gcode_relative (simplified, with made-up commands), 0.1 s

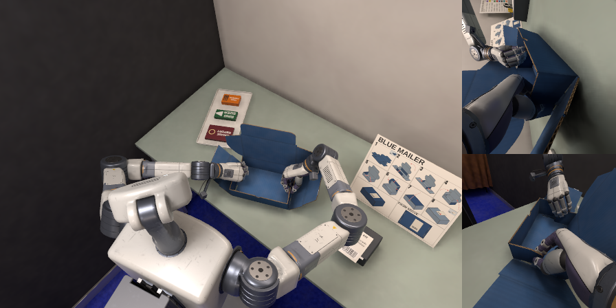R 536 -130 56, -33 -3 -94, -11 99 1, 0, tips 15 41 123, 21 52 125, 6 54 125, -12 48 122, -28 50 109. L 540 98 49, 67 7 -73, -11 99 -1, 0, tips 15 -42 123, 21 -54 125, 4 -53 125, -12 -51 121, -27 -50 109. Base. Camera -146 -382 1352, 47 35 -81, 45 -89 -12

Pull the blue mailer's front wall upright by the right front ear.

T2 G91 G1 X-0.4 Y0.8 Z-1.0 A0.5 B-4.0 C-0.4 S0.0
